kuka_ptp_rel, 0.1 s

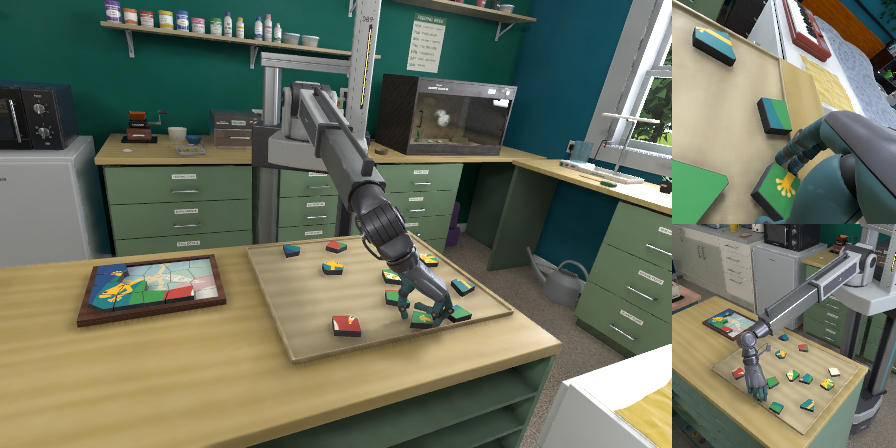R joints -18 78 267 37 -67 -79, 739 337 24, 0 0 -100, 8 100 0, 52, tips 15 14 122, 24 81 123, 6 81 122, -9 31 79, -18 32 70. Torso joints 703. Base. Camera 1405 136 490, -92 0 -38, -4 100 9

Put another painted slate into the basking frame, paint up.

GRIP(48.3)
SET_thumb({thumb_x 0.1, thumb_y 2.9, thumb_z 0.0})
SET_index({index_x 0.0, index_y -1.6, index_z 0.0})
SET_middle({middle_x 0.0, middle_y -2.5, middle_z 1.0})
